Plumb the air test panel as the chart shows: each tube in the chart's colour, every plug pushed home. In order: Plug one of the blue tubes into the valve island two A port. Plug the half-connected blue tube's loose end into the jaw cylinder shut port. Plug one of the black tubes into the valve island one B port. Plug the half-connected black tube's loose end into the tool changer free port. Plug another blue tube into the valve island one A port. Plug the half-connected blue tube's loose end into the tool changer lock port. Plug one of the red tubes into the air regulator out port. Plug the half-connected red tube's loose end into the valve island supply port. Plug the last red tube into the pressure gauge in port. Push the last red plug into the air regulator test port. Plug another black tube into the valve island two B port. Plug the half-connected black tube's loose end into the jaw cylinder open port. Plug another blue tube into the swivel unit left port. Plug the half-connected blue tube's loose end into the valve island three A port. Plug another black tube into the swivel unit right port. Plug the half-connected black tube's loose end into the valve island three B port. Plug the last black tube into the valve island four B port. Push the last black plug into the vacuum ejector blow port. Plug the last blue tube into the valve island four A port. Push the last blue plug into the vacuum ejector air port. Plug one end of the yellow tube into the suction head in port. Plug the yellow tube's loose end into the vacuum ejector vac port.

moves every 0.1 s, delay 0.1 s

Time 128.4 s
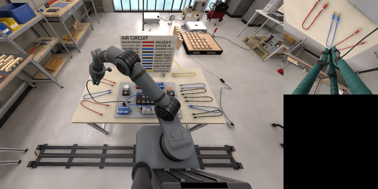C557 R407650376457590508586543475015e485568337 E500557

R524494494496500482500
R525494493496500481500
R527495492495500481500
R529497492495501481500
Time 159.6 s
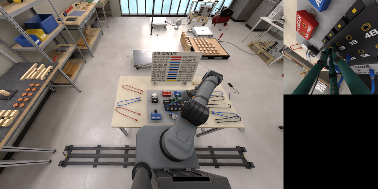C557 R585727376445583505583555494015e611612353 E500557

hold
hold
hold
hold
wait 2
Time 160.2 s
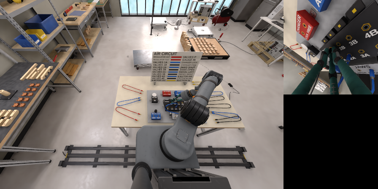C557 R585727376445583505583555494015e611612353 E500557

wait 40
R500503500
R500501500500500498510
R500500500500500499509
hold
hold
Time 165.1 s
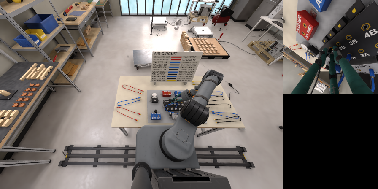C557 R585727375446584505584554494024e611611353 E500557

R507486499
R509479499
R509473499
R508467499
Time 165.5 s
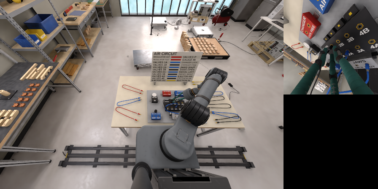C557 R589720375446584506584554494024e612605351 E500557

R505462499
R502459500
R500459500
R500463500
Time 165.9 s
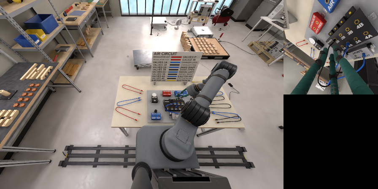C557 R591703375447584506584554493024e612591349 E500557

R499469499
R499478500
R499487500
R499494500
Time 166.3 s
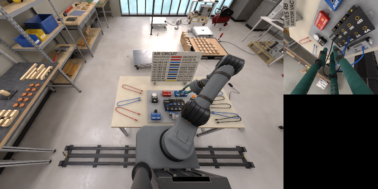C557 R591690375447584506584554493024e609579345 E500557

hold
hold
hold
R500496500
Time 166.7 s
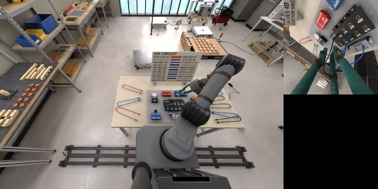C557 R590690375446584505584554494024e609579345 E500557

R500490500
R500482500
R500474500
R500466500
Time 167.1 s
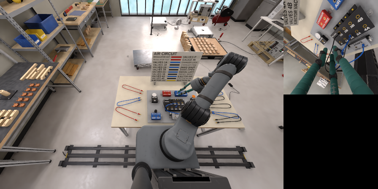C557 R590684375446584506584554493024e608576344 E500557

R500462500
R500464500
R500471500
R500480500
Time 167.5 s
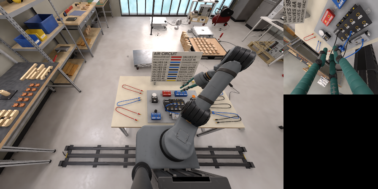C557 R591668375447584506584553494024e603566339 E500557

R500487500
R500494500
hold
hold
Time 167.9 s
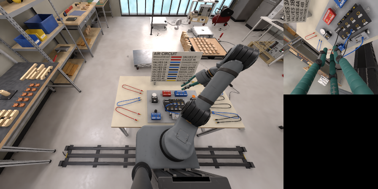C557 R591663375446584505584554494024e602562337 E500557

B500499500
R500500500 B500492500
B500480500
B500465500
B500453500
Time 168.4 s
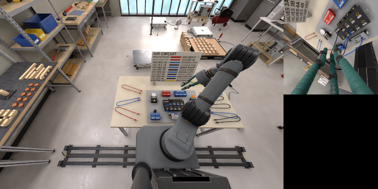C557 R591663375447584505584554494024e604562337 E500557

B499445500
B499441500
B500441500
B500444500
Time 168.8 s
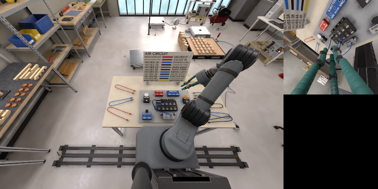C557 R590664375446584505584554494024e602563337 E500557

B499452500
B499462500
B500475500
B501489500
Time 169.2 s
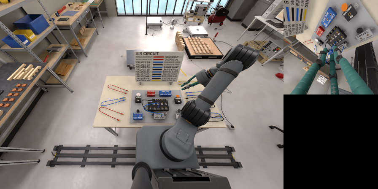C557 R590664375446584505584555494024e600563337 E500557

hold
hold
hold
hold
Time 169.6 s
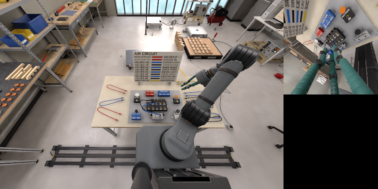C557 R591663375446584505584554494024e602563336 E500557

hold
hold
hold
hold
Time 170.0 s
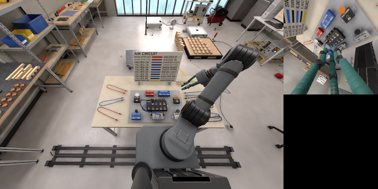C557 R590664375446584505584554494024e602563337 E500557

hold
R498500499501498499500
R493501498502497498500
R486501496504494496500
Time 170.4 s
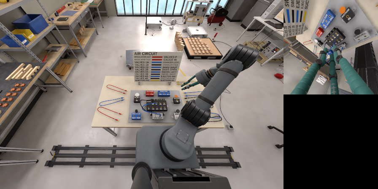C557 R590664374447584505584553496024e600562336 E500557

R481501495506491494500
R477501493507489493500
R474501492508487492500
R472501492508486491500
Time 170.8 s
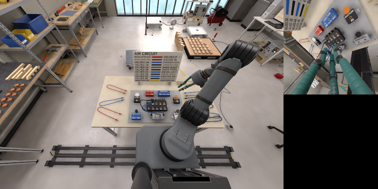C557 R581664372454588507588545512024e591554334 E500557

R472501492508486491500
R471501492508486492500
R471501491508486492500
R471502491509486492500
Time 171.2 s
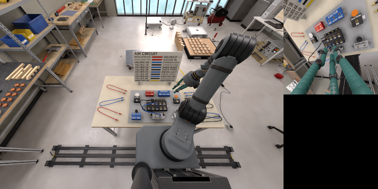C557 R569665368464593510588530536024e578548330 E500557

R473502492508487492500
R480501493506490494500
R486500496504493496500
R490501497503495497500
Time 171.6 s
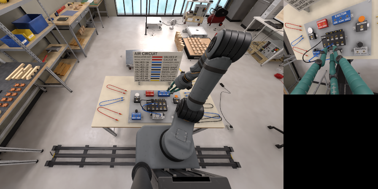C557 R559665365472595515583517552024e571544327 E500557

R491501498502495497500
R491501497502495497500e500499494
R488501496504494497500e505499489
R486500494505493496500e502500486
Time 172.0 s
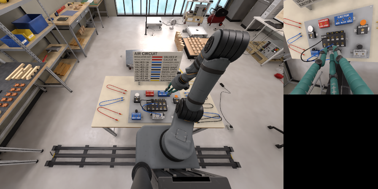C557 R555666364475595517580510559024e568543324 E500557

R484500493505492496500e498500485
R479500494506491495500e495501485
R474501493508488494500
R472501491508486493500
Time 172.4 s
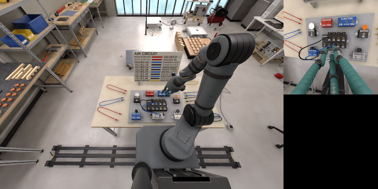C557 R547666362480596522573499569024e566543319 E500557

R472501489508486492500
R471502490509486492500
R470502490509486492500
R470501490508486492500
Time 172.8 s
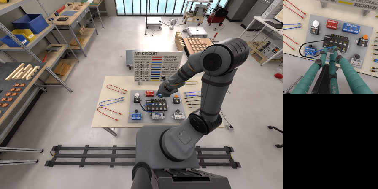C557 R536667358487594531556481581024e560545312 E500557

R470501491508486492500e478505488
R470503491508485492500
R472503489508486492500
R473502490508487493500
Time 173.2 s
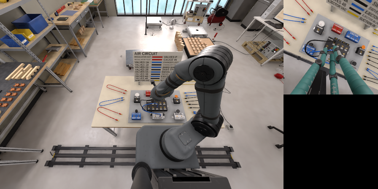C557 R523668353492591541535465587024e549548307 E500557

R476503492507489494500
R482504494505491495500
R489503496503494497500
R494502498502497499500
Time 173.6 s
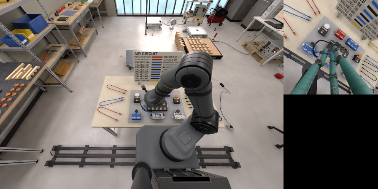C557 R513669350493587549516453587024e539550304 E500557

hold
hold
R497501500500500500509
R493502500500499500500
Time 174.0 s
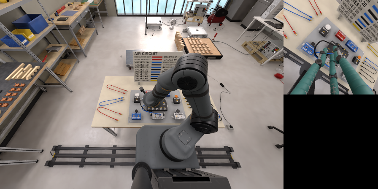C557 R511670349493586550513451586024e537551304 E500557

R488504501500498500500
R484506501500498500500
R481507501500498500500
R480507501500498500500
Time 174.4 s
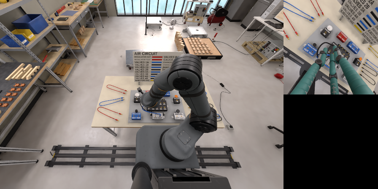C557 R506672349492586550511451586026e533553305 E500557

R482508501500498500500
R486509500
R491511500500499500500
R495513499
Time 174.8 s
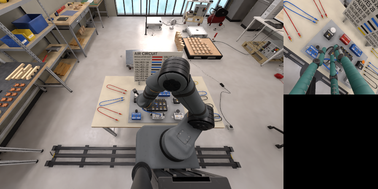C557 R499675350491586550509451587033e526556306 E500557

R498512499
R499510498
R499506499
R499503500
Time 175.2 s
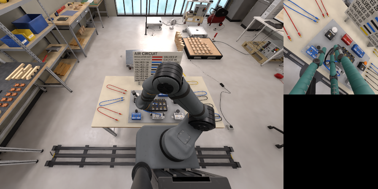C557 R497681349491586550509451587033e522561307 E500557

R500502500
hold
hold
hold
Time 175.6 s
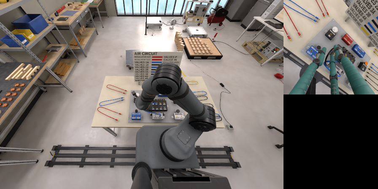C557 R497682349490586550508451587033e522562307 E500557

R500500500500500500467
hold
hold
hold
hold
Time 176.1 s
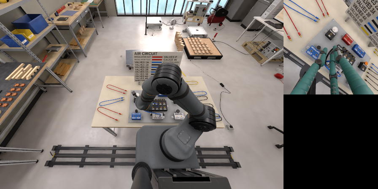C557 R497682349490586550508451587021e522562307 E500557

hold
hold
hold
hold
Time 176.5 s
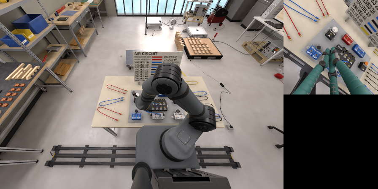C557 R497682349490586550508451587007e522562307 E500557

hold
R500499500
R500497500
R501496500
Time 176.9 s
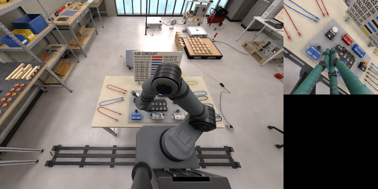C557 R497681349490586550508451587007e523561307 E500557

R501495500
R500495501
R499495501
hold
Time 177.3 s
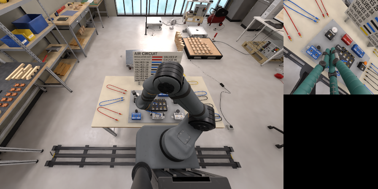C557 R498679349490586550508451587007e523560307 E500557

R500498500
hold
hold
hold
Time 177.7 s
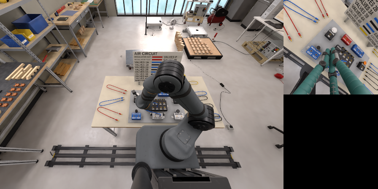C557 R498678349491586550508451587007e524559307 E500557

hold
R500500502500502500500
R501500505500504500500
R501499511500508500500
